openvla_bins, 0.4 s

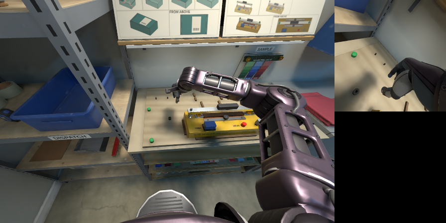R 44 -67 585, 0 66 75, -24 -73 65, 17, tips 13 19 104, 13 59 105, 5 37 62, -8 34 55, -18 33 50. Base. Camera 543, 0 -66 -75

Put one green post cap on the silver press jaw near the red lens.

64 134 157 128 123 122 69 128 128 128 128 128 128 128 128 128 128 128 128 128 128 128 128 128 128
